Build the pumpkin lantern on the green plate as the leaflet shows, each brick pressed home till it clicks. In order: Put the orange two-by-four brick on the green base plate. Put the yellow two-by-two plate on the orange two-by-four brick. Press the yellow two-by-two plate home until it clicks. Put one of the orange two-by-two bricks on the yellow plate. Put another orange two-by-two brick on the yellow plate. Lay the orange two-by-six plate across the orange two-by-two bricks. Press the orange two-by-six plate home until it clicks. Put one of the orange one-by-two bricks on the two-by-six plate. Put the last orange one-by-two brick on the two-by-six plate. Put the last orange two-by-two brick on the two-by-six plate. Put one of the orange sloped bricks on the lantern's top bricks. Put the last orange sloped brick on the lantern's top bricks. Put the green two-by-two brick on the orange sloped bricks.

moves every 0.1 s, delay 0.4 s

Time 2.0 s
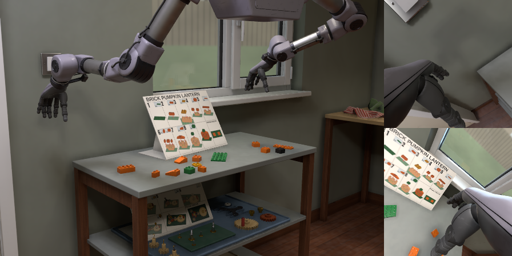C510 R575543744500600500436500576096t515488623i526605624m505606625r484606622l460602603e659466688 L375561650500600500564500424096t515512623i526395624m505394625r484394622l460398603e457511586

hold
R500502500e500502500 L500502500
R500508500e500508500 L500508500e500508500
R500516500e500519498 L500516500e500516500
R500524500e499536490 L500523500e500521501
R500527500e498544485 L500526500e500522501
R499524500e498536490 L500523500e500520501
R500521500e499525498 L500521500e500521500
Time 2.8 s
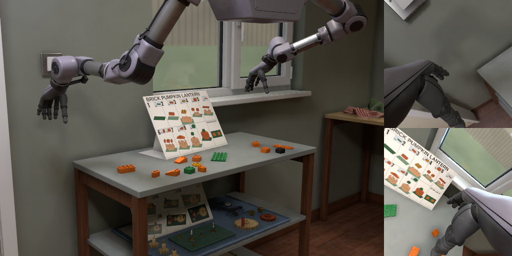C510 R575545743500600500436500576096t515488623i526605624m505606625r484606622l460602603e659468688 L375563650500600500564500424096t515512623i526395624m505394625r484394622l460398603e457512586

R500519500e500518501 L500520500e500520500
R500519500e500518502 L500520500e500520500
R500520500e500520501 L500520500e500521500
R500518500e501513505 L500517500e500520499
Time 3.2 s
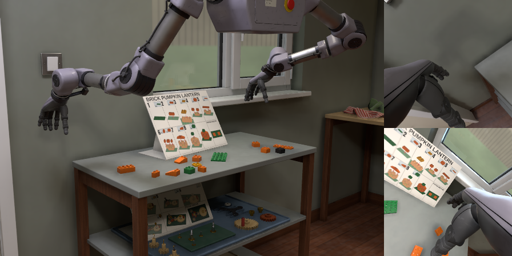C510 R575556744500600500436500577096t515488623i526605624m505606625r484606622l460602603e658484684 L375574650500600500564500423096t515512623i526395624m505394625r484394622l460398603e457521587

R500513500e502494517 L500513500e499519498
Re502489515 Le499511499
hold
hold
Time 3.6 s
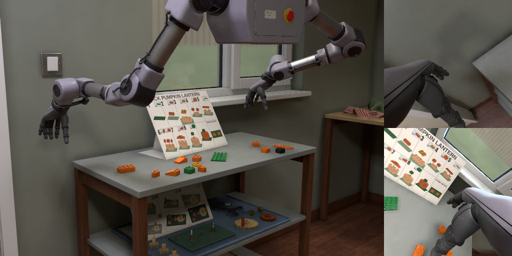C510 R575565743500600500436500577096t515488623i526605624m505606625r484606622l460602603e658492684 L375583650500600500564500423096t515512623i526395624m505394625r484394622l460398603e457530587

R500501500
hold
hold
Lr500502500
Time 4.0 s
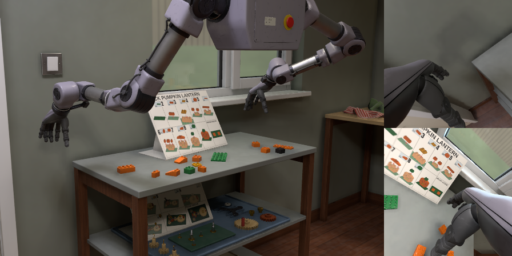C510 R575567743500600500436500576096t515488623i526605624m505606625r484606622l460602603e659490689 L375585650500600500564500424096t515512623i526395624m505394625r484394622l460398603e457535586

Lr502525500l502510504
Lr505555484l508539504
Lr504557458l512560482
Lr502535447l509549455
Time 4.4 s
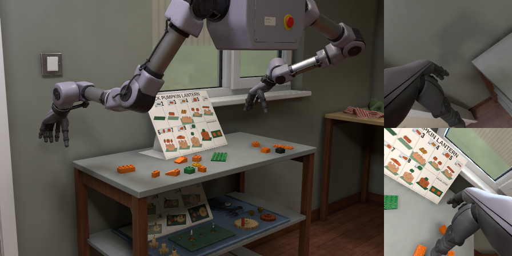C510 R575567744500600500436500577096t515488623i526605624m505606625r484606622l460602603e659491688 L375585650500600500564500423096t515512623i526395624m505394625r484394622l460398603e457535586

Lr500509466l504521458
Lr500501486
Lr500500496l500500494
L501502498t500498501i500502501m500502500r500501498l500500496
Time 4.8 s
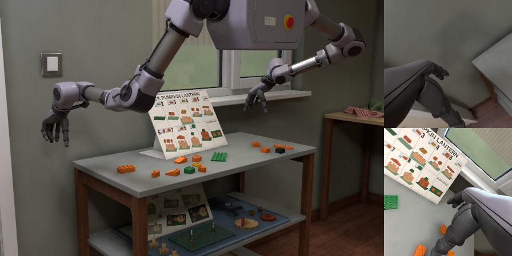C510 R575567744500600500436500576096t515488623i526605624m505606625r484606622l460602603e659491688 L375585650500600500564500424096t515512623i526395624m505394625r489456591l472453596e457535586

L504509493500503500500t500495501i499505501m500506500
L508518487500505500500t500492501i499508501m500509500
L513527481500508500500t500490501i499509500m500510500
L515532478500509500500t500490500i499509500m500510500
